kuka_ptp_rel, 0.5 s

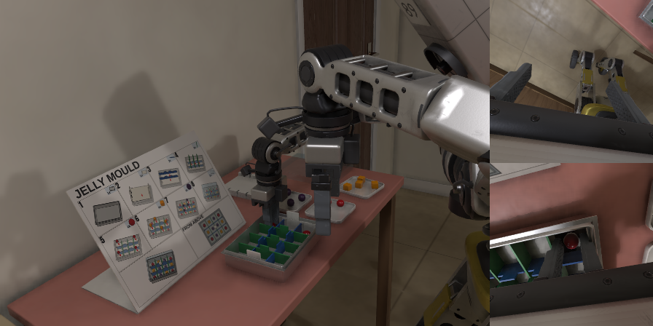R joints 79 30 -92 84 -99 82 71, 492 -129 32, 0 0 -100, -27 -96 0, 25. L joints -4 119 34 124 -50 95 -134, 288 282 315, 0 0 -100, 0 -100 0, 110. Torso joints 403. Base. Camera 211 890 647, 29 -88 -38, -96 -28 -8

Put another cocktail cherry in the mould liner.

R: PTP_REL {A1 4.29, A2 3.26, A3 2.51, A4 4.96, A5 3.27, A6 5.04, A7 0.84}
R: GRIP(34.0)
L: PTP_REL {A1 0.00, A2 0.09, A3 0.06, A4 0.02, A5 0.07, A6 -0.02, A7 0.05}
